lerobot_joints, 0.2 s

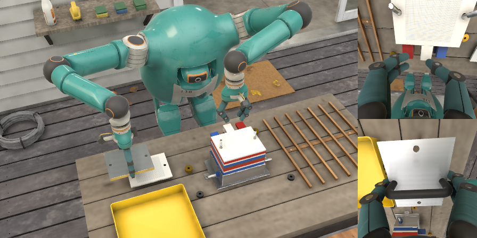R joints 113 96 -79 107 -76 88 36, 482 -367 112, 1 0 -100, -100 0 -1, 113, tips 0 -64 147, 12 66 148, -12 66 147. L joints 147 47 -99 97 -59 80 -17, 470 22 170, 0 3 -100, 0 -100 -3, 34, tips 0 26 145, 12 -25 146, -12 -25 147. Torso joints 371. Base. Camera 1437 -438 1146, -71 19 -68, 31 95 -5
{"right_j1.pos": 112.7, "right_j2.pos": 96.2, "right_j3.pos": -78.8, "right_j4.pos": 106.7, "right_j5.pos": -76.5, "right_j6.pos": 87.6, "right_j7.pos": 36.3, "right_grip.pos": 90, "right_thumb_x.pos": 0.0, "right_thumb_y.pos": -64.5, "right_thumb_z.pos": 146.8, "right_index_x.pos": 11.5, "right_index_y.pos": 66.0, "right_index_z.pos": 147.6, "right_middle_x.pos": -11.5, "right_middle_y.pos": 65.9, "right_middle_z.pos": 147.3, "left_j1.pos": 146.9, "left_j2.pos": 47.4, "left_j3.pos": -99.4, "left_j4.pos": 96.9, "left_j5.pos": -59.1, "left_j6.pos": 80.1, "left_j7.pos": -17.3, "left_grip.pos": 27, "left_thumb_x.pos": 0.0, "left_thumb_y.pos": 25.9, "left_thumb_z.pos": 145.3, "left_index_x.pos": 11.5, "left_index_y.pos": -24.8, "left_index_z.pos": 146.1, "left_middle_x.pos": -11.5, "left_middle_y.pos": -24.7, "left_middle_z.pos": 146.5, "t1.pos": 371.2, "forward.pos": 0.0, "left.pos": 0.0, "turn_left.pos": 0.0}

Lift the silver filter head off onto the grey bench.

{"right_j1.pos": 107.9, "right_j2.pos": 101.6, "right_j3.pos": -79.7, "right_j4.pos": 105.5, "right_j5.pos": -77.6, "right_j6.pos": 84.2, "right_j7.pos": 28.7, "right_grip.pos": 78, "right_thumb_x.pos": 0.0, "right_thumb_y.pos": -24.9, "right_thumb_z.pos": 147.1, "right_index_x.pos": 11.5, "right_index_y.pos": 33.1, "right_index_z.pos": 150.3, "right_middle_x.pos": -11.5, "right_middle_y.pos": 31.5, "right_middle_z.pos": 149.3, "left_j1.pos": 146.3, "left_j2.pos": 45.4, "left_j3.pos": -99.3, "left_j4.pos": 95.3, "left_j5.pos": -59.5, "left_j6.pos": 79.6, "left_j7.pos": -16.9, "left_grip.pos": 27, "left_thumb_x.pos": 0.0, "left_thumb_y.pos": 26.2, "left_thumb_z.pos": 145.3, "left_index_x.pos": 11.5, "left_index_y.pos": -25.1, "left_index_z.pos": 146.2, "left_middle_x.pos": -11.5, "left_middle_y.pos": -25.2, "left_middle_z.pos": 146.4, "t1.pos": 371.3, "forward.pos": -0.1, "left.pos": 0.0, "turn_left.pos": 0.0}
